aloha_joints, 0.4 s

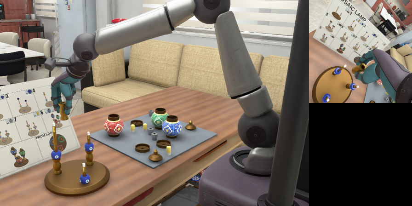R joints -12 28 24 85 -44 44 56, 597 247 231, 0 0 -100, 100 -1 0, 18, tips 15 29 124, 23 63 126, 6 62 125, -10 42 56, -22 42 51. Torso joints 594. Base. Camera -220 772 566, 61 -73 -31, -76 -65 2
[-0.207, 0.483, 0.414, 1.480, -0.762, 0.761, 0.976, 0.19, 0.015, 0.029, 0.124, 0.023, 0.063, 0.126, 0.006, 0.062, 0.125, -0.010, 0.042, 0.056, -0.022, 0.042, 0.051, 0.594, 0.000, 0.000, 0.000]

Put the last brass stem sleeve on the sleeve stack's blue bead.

[-0.230, 0.521, 0.474, 1.406, -0.764, 0.795, 0.912, 0.04, 0.016, 0.040, 0.122, 0.022, 0.057, 0.124, 0.007, 0.057, 0.123, -0.010, 0.042, 0.057, -0.021, 0.041, 0.052, 0.595, 0.000, 0.000, 0.000]
